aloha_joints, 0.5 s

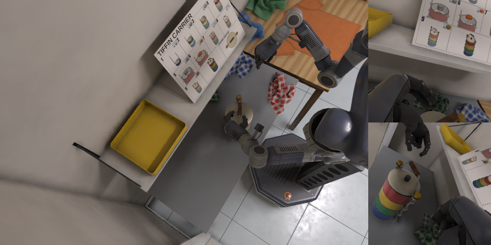R joints -10 13 18 109 38 -105 -60, 408 -112 343, 4 8 -100, 38 92 9, 24, tips 15 20 124, 15 74 125, 6 44 75, -10 40 66, -21 39 60. L joints 43 -22 -5 118 59 -75 -10, 378 169 342, 24 -77 -59, -96 -26 -5, 36, tips 15 -22 124, 24 -72 126, 6 -72 126, -10 -40 66, -22 -39 60. Torso joints 843. Base. Camera 207 579 1484, 29 -21 -93, -82 -55 -13
[0.755, -0.376, -0.092, 2.064, 1.022, -1.305, -0.176, 0.37, 0.015, -0.022, 0.124, 0.024, -0.072, 0.126, 0.006, -0.072, 0.126, -0.010, -0.040, 0.066, -0.022, -0.039, 0.060, -0.176, 0.232, 0.311, 1.899, 0.662, -1.835, -1.048, 0.25, 0.015, 0.020, 0.124, 0.015, 0.074, 0.125, 0.006, 0.044, 0.075, -0.010, 0.040, 0.066, -0.021, 0.039, 0.060, 0.843, 0.000, 0.000, 0.000]

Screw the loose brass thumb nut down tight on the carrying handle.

[0.794, -0.429, -0.072, 1.961, 1.152, -1.257, -0.223, 0.37, 0.015, -0.021, 0.124, 0.024, -0.072, 0.126, 0.006, -0.072, 0.125, -0.010, -0.040, 0.066, -0.021, -0.039, 0.060, -0.176, 0.232, 0.311, 1.899, 0.662, -1.834, -1.048, 0.25, 0.015, 0.019, 0.124, 0.015, 0.074, 0.125, 0.006, 0.044, 0.074, -0.010, 0.040, 0.066, -0.021, 0.039, 0.059, 0.843, 0.000, 0.000, 0.000]
